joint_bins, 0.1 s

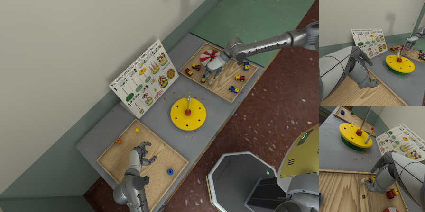R joints 38 64 -54 105 83 -41 -23, 607 -280 80, 2 4 -100, 50 87 5, 24, tips 14 23 134, 16 79 135, 7 47 80, -11 43 71. L joints 18 70 -26 105 115 -41 -8, 568 313 173, -15 -64 -75, -89 41 -18, 31, tips 13 -18 134, 17 -84 135, 7 -47 80, -11 -44 71. Torso joints 821. Base. Camera 340 355 1013, 38 -26 -89, -75 -65 -13

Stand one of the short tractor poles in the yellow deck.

127 126 127 126 127 129 126 43 129 130 128 128 127 128 128 128 128 128 128 128 128 128 128 128 128 128 128 78 128 128 128 128 128 128 128 128 128 128 128 128 128 128 128 128
